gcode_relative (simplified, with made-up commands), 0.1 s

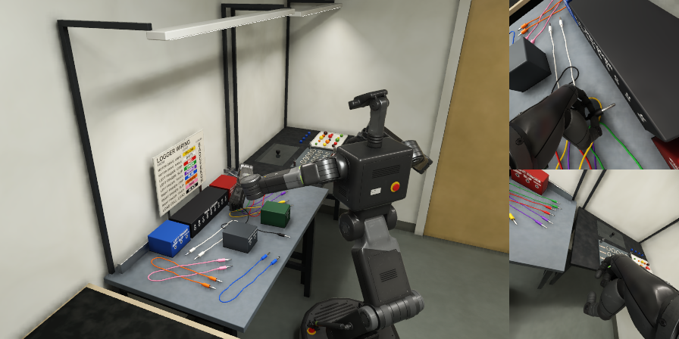R 442 -240 1053, 0 0 -100, 94 34 0, 17, tips 17 25 106, 17 69 108, 6 44 75, -10 40 66, -22 39 60. L 504 445 848, 35 -13 -93, 63 -70 34, 1, tips 18 -36 105, 18 -59 107, 6 -45 62, -10 -44 55, -22 -42 51. Base. Camera -1244 1079 1947, 83 -36 -43, -40 -92 -1

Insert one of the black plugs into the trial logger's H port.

T1 G91 G1 X0.0 Y0.0 Z0.0 A0.0 B0.0 C0.0 S16.7
T2 G91 G1 X1.7 Y1.7 Z-0.2 A0.4 B-0.3 C0.0 S0.0
